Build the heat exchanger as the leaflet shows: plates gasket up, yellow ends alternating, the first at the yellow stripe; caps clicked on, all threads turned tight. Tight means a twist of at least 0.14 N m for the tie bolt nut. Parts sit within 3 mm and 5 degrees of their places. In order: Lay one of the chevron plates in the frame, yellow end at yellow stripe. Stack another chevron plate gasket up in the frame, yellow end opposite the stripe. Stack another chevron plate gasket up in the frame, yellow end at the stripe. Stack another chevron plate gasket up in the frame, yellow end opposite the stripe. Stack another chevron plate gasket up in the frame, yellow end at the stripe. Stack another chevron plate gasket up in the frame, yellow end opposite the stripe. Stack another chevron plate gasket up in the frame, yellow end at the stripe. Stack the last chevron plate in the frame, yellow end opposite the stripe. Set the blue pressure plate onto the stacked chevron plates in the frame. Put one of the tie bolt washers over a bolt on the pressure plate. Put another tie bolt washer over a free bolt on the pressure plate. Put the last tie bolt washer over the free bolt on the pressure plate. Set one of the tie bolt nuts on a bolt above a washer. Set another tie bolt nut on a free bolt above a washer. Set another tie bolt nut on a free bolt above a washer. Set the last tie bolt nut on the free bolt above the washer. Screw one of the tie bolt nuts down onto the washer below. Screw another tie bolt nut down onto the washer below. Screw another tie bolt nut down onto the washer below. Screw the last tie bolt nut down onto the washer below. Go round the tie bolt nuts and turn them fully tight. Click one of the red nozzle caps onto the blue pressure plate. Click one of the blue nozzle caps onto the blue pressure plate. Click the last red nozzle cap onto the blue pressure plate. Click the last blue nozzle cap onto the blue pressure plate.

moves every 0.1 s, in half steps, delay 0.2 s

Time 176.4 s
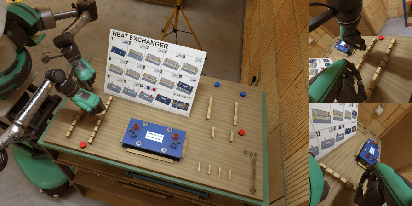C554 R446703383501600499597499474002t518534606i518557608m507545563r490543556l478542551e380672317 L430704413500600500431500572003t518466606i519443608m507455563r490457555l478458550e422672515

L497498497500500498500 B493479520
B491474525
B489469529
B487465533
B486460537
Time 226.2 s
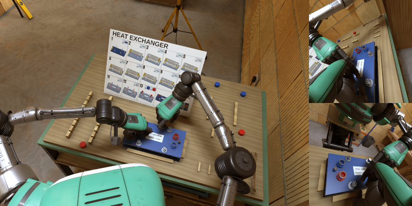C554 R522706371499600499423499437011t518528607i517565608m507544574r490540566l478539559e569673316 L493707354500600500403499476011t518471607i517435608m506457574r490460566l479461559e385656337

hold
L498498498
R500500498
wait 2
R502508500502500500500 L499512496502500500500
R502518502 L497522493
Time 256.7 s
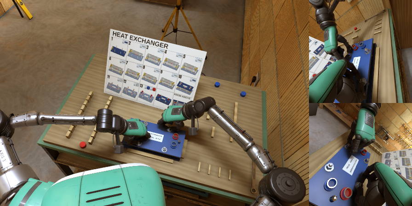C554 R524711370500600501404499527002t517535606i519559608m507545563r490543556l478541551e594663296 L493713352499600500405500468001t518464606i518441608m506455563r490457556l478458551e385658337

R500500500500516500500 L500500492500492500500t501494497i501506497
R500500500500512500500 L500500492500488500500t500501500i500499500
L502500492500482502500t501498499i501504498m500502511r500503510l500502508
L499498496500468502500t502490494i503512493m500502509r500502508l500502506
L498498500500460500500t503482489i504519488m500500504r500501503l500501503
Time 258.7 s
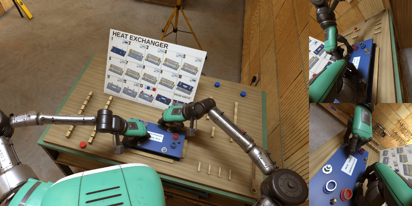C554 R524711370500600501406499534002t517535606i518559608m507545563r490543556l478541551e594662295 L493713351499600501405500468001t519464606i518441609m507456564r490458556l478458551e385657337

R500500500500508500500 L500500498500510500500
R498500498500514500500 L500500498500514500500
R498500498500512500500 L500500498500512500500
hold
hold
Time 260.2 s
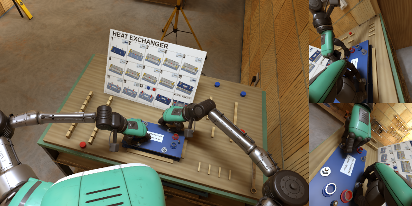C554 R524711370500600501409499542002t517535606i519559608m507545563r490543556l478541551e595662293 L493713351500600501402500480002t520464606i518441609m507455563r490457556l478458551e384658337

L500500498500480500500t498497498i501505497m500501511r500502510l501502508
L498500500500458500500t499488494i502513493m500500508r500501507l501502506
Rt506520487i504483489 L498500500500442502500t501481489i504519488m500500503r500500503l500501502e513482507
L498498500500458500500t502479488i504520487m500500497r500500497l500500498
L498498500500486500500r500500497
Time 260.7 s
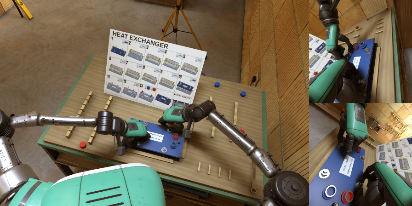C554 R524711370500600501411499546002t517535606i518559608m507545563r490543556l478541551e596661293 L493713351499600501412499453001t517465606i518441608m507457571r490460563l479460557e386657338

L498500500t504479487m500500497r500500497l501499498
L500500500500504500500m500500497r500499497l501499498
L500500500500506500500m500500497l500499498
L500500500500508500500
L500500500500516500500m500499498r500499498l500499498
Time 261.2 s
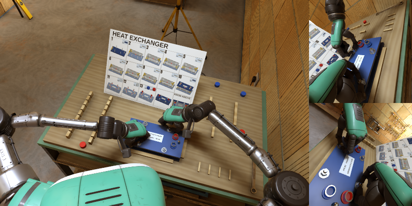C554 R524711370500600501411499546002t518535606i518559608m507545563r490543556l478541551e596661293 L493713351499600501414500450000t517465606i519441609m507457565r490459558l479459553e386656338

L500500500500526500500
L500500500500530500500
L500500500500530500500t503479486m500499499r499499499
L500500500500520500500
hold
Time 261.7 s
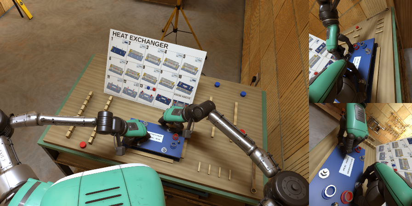C554 R524711370500600501411499546002t518535606i518559608m507545563r490543556l478541551e596661293 L493713351499600501405500469001t519465607i519441609m507456563r490458556l478458551e385657337

hold
R500500500500500500500
hold
hold
hold
R500500500500500500500
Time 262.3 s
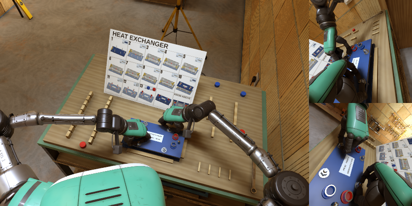C554 R524711370500600501411499545002t518535606i518559608m507545563r490543556l478541551e596661293 L493713351500600501404500472002t520465607i519441609m507455563r489457556l478458551e385657337

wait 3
Rt504519488i503484490
R498500498500498500500t502510495i501492496 L500500498500508500500
R498500498500496498500t500499500i500499500 L498500498500514500500
R498500498500490498500i500501500 L498500498500512500500
R498500500500480500500t500498500i500502500
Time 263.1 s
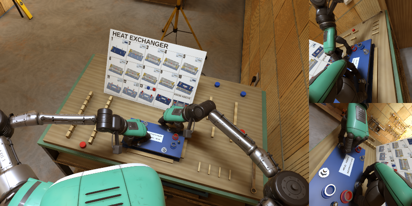C554 R524711370499600501410499544002t519535606i518559608m507545563r490543556l478541551e595661293 L493713351500600501403500475002t520465607i519441609m507455563r489457556l478458551e384658337

R498500500500454500500t500498500i499502500
R500500502500428500500t500496502i499503500
R498500502500414500500t500496500i499503500e451516555
R498498502500412502500i500503500m500499504r500498504l500500502
R496496501500412502500m500499506l500499503
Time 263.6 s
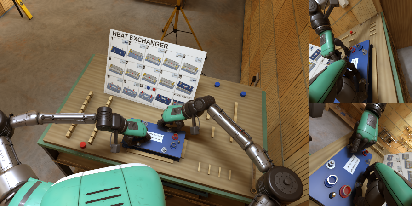C554 R524711370500600501400500506008t518531607i518562608m507545563r490543556l478541551e589665301 L493713351500600501402500478002t520465607i518441609m507455563r489457556l478458551e384658337

R498498502500412500500t499504500i500497500m499499511r500497510l501498509e424500559
R498498500500410500500t499505500i500495500l501498507
R498498500500418500500
R498500498500450498500t500503500i500500499
hold
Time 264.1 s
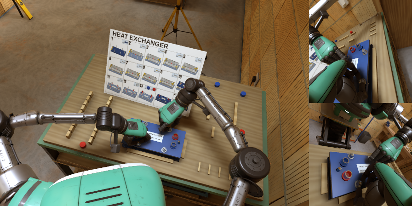C554 R523711370498600500422499438007t518532607i518563609m506543573r490540565l479539558e574666313 L493713351500600501402500478002t520465607i518441609m507455563r489457556l478458551e384658337

R502498498500500498500t500502500
R502498498500504500500t500502500
R500500500500506500500
R500500500500508500500t500502500
R500498500500516500500e514494493
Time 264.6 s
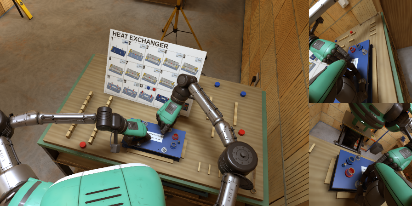C554 R523711370499600500436500423003t518535607i518564608m506544574r490540566l479539559e569666316 L493713351500600501402500478002t520465607i518441609m507455563r489457556l478458551e384658337

R500498500500526500500
R500500498500530500500
R500500498500528500500t500501500
R500500498500518500500t500499500
Rt501504496i502493496m500500499r500501498l500500499
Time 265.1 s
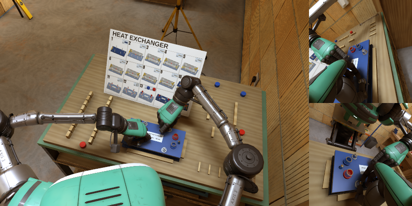C554 R523711370499600500424500435002t518537607i518564608m506544574r490540566l479539559e573666314 L493713351500600501402500478002t520465607i518441609m507455563r489457556l478458551e384658337

Rt502510492i503487493m500500497r500500497l500500497
R500498500t501506495i502491496r500500497l501500497
Rt500504498i500494498l501500499 L500500498500502500500
R500496498502498500500t500502499i500498499m500500501r500500501l500500501 L500500498500508500500
R499498496502492498500t500500501i500501500m500500502 L498500498500514500500
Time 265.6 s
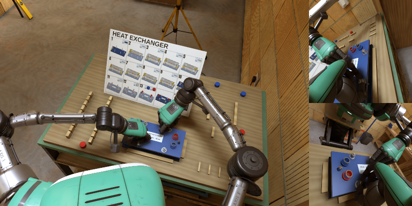C554 R523711370499600500419499441000t518537605i519562607m506544572r490540564l479539557e575666313 L493713351500600501402500478002t520465607i518441609m507455563r489457556l478458551e384658337

R499498496500486498500t500499501i500502500l500500502 L498500498500512500500
R499498496500482500500t500499500i499499500m500500502r500500502
R498498498500470500500t500503498i500495499m500500499r500501500l501500500
R498498498500464500500t501508495i501491496m500500497r500500497l500500498
R498498500500476500500t501511494i502489495l501500497
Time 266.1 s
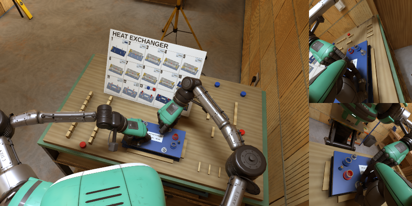C554 R523711370500600501425500434002t517536606i518563607m506544573r490540565l479539559e573666314 L493713351500600501401500485002t521465607i518441609m507455563r489457556l478458551e384658337

R498498500500494500500t501510495m500500497r500500497
Rm500500497r500500497l501501498
R500500498500504500500t501511494i502489494m500500497l500500498e504492499
R500500500500506500500m500500497r500500497l500500498
R498500500500508500500t501512494i502488494m500500497l500500498
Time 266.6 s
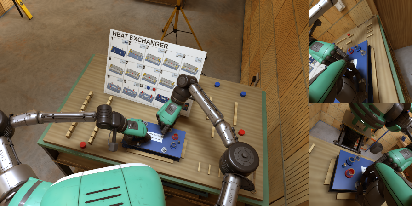C554 R523711370499600501436500423000t518537606i518561607m506544569r491540561l479540555e570666316 L493713351500600501401500485002t521465607i518441609m507455563r489457556l478458551e384659337

R500500500500516500500t502513493i503487493m500500497r500501497l500501498
R500500500500526500500t502515491i503485491m500500497l500501498
R500500500500530500500t502516490i503483490m500501498
R500500498500528500500t502518488i502482488r499501499l500501499
R501500496500518500500m500501499
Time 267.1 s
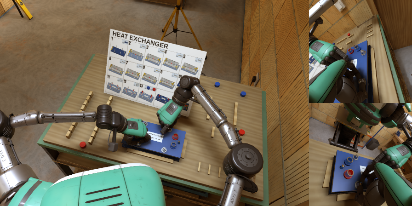C554 R523711370499600501425500433000t518537606i521561608m506544564r491541557l479540552e574666314 L493713351500600501401500485002t521465607i518441609m507455563r489457556l478458551e384659337

R498500500500508500500r499501499l500501499
Ri504482488r500502499
hold
R498500500 L498500500500500500500
hold
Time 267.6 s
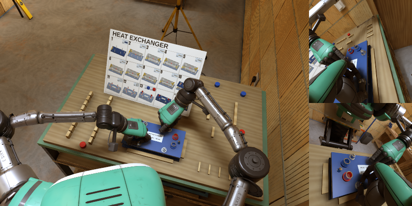C554 R523711370499600501419500442001t516537606i518561608m506545563r490543556l478542551e576666312 L493713351500600501401500484002t521465607i518441609m507455563r489457556l478458551e384659337

hold
hold
L498500500500500500500
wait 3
R498500500500502498500 Lt499480487
R498500500500508498500 L498500498500498502500t500490494i502510494
R498500500500514500500 L499500496500494502500t500501500i500501500
R498500500500512500500 L499500496498490502500i500499500
R498500500500506500500 L499500496498482500500t497497498i500505497m500501511r501502510l501503508
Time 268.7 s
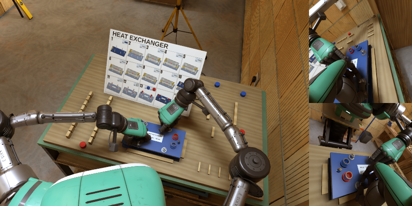C554 R524711370500600501416500446001t516537606i518561608m506545563r490543556l478542551e577666311 L493713351499600501402500482002t521465607i519441609m507455563r489457556l478458551e385658337

L496502499500456500500t498488494i502513492m500501509r501502508l501502506
L496500501500436500500t500481489i504520487m500501504r500500503l500501503
L498498502500454500500t502480488i505521486m500500497r500500497l500500498
Rt506519488 Lr500500497l501500498
L498500502500500500500t503480487m500500497r500500497l501499498
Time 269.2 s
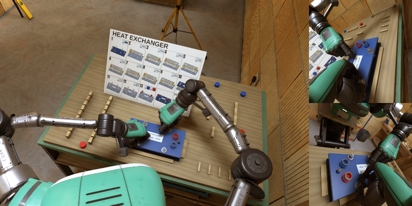C554 R524711370500600501415500448001t516537606i518561608m506545563r490543556l478542551e577666311 L493713351499600500414500449001t518464606i518441609m507456569r490459562l478460556e386657338

R498500500 L498500502500504500500m500500497l501499498
L498500502500506500500m500500497r500499497l500499498
L498500502500508500500
L498498502500516500500m500499498r500499498l500499498
L498498502500524500500
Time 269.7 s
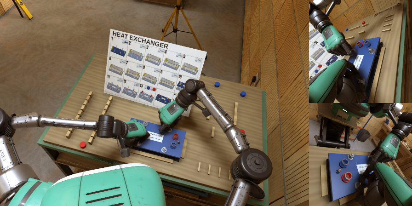C554 R524711370500600501415500447001t516537606i518561608m506545563r490543556l478542551e577666311 L493713351499600500412500452001t518464606i518441609m507456565r490459558l479459553e385657338

L500498502500530500500e495498497
L500498502500530500500m500499499r499499499l500499499
L500498500500520498500
hold
L498500500
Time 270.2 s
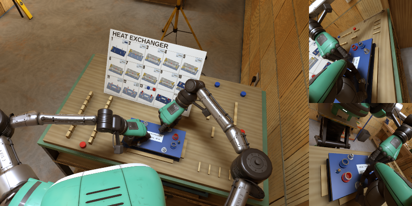C554 R524711370500600501415500447001t516537606i518561608m506545563r490543556l478542551e577666311 L493713351499600500404499472002t520464607i518441609m507455563r490457556l478458551e385658337

hold
R498500500500502500500 L498500500500502500500
R498500500500508500500 L500500500500510500500
R498502500500514500500 L500498502500514500500
R498502498500512500500 L500498502500512500500
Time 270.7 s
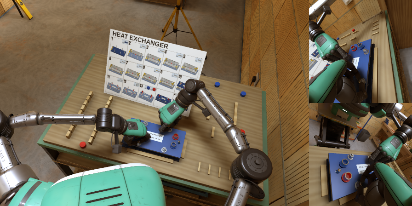C554 R524711370500600501414500448001t517537606i518561608m506545563r490543556l478542551e577666311 L493713351500600500404500473002t520464606i518441609m507455563r490457556l478458551e384658337

hold
hold
R498498500500500500500
hold
hold
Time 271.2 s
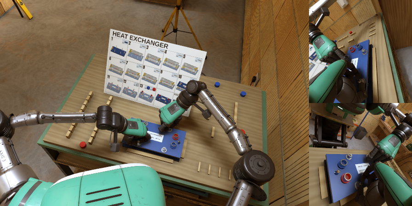C554 R524711370500600501412500453001t516537606i518561608m506545563r490543556l478542551e579667310 L493713352500600500402500479002t520464607i518441609m507455563r490457556l478458551e384658337

hold
R498500500500500500500
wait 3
Ri503483489 L500498500500502500500
R498500498500498500500t503510495i501491495 L500500500500508500500
R498502498500494500500t499500500i499500500 L500500502500514500500
R498504498500488500500t500499500i500501500 L500498502500512500500
R498504498500480500500t501502498i500497499m500499511r500497510l501497509
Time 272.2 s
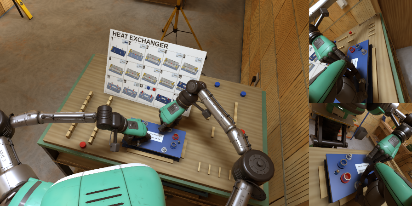C554 R524710370500600501412500452001t517536606i518560607m506545563r490543556l478542551e578667310 L493713352500600501402500483002t520464607i518441609m507455563r490457556l478458551e385659337

R500502498500460500500t502510494i502490495m500499509r500498508l501498507
R500500498500444500500t503518489i503483490m500500504r500499503l500499503
R500498498500458500500t504520488i504482489m500500497r500500497l500500498
R500498498500486498500r500500497l501500498
Rt502519488m500500497r500500497l501501498
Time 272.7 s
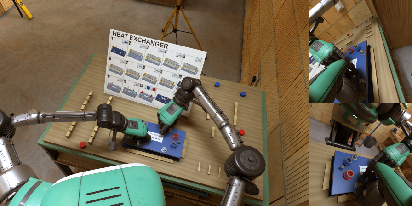C554 R523711369499600501429500430001t517536605i519560607m506544571r490541563l479539557e572667314 L493713352500600501401500486002t521464607i518441609m507455563r490457556l478458551e385659337

R502500498500504500500m500500497l501501498
R502500500500506500500i504482488m500500497r500501497l500501498
R502500500500508500500
Rm500501498l500501498
Rr499501498
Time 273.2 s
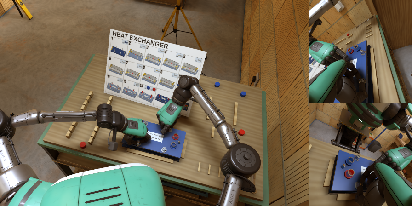C554 R523711369499600501432500426001t517536606i518560608m506544565r490541559l479540553e571667315 L493713352500600501401500487002t521464607i518441609m507455563r490457556l478458551e385659337

hold
hold
L500500500500508500500
L500500500500514500500
L500500500500512500500
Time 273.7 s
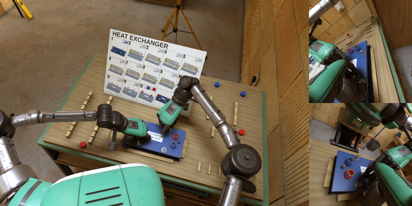C554 R523711369499600501431500428001t517536606i518560608m506545563r490542556l479541551e571667315 L493713352500600501401500488002t521464607i518440609m507455563r490457556l478458551e385659338

hold
hold
L500500500500508500500
L500500500500516500500
hold
